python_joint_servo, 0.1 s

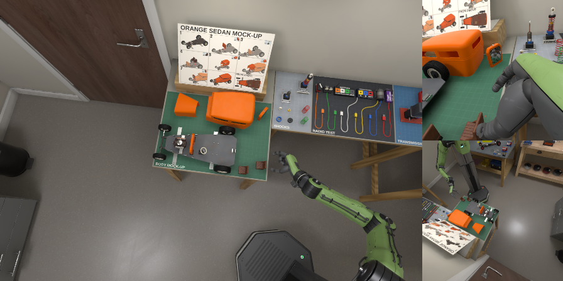R joints -14 41 108 -43 103, 499 -379 950, 62 30 -72, 50 -87 7, 38, tips 15 11 124, 15 84 125, 6 43 74, -10 40 66. Torso joints 811. Base. Camera 572 -4 2220, 17 -20 -97, -76 -64 0
arm.servo_j([-0.249, 0.713, 1.886, -0.756, 1.806])
arm.gripper.move(0.038)
arm.move_thumb(0.015, 0.011, 0.124)
arm.move_index(0.015, 0.084, 0.125)
arm.move_middle(0.006, 0.043, 0.074)
arm.move_ring(-0.010, 0.040, 0.066)
torso.move(0.811)
base.move(0.000, 0.000, 0.000)

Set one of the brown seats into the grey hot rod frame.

arm.servo_j([-0.254, 0.657, 1.847, -0.696, 1.781])
arm.gripper.move(0.028)
arm.move_thumb(0.016, 0.021, 0.124)
arm.move_index(0.016, 0.073, 0.125)
arm.move_middle(0.006, 0.043, 0.073)
arm.move_ring(-0.010, 0.040, 0.065)
